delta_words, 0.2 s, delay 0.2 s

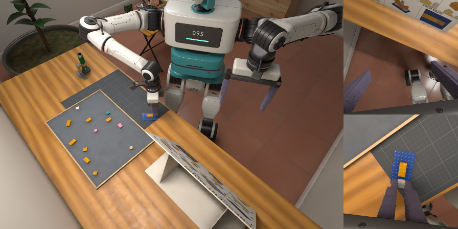R -82 824 640, 0 100 0, -5 0 100, 15. L 246 567 479, 0 100 0, -97 0 24, 128. Base. Camera 1665, 0 80 60, 100 0 0

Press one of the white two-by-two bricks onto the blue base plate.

R left 1 down 8 near 1 close 15 L right 0 B500500500
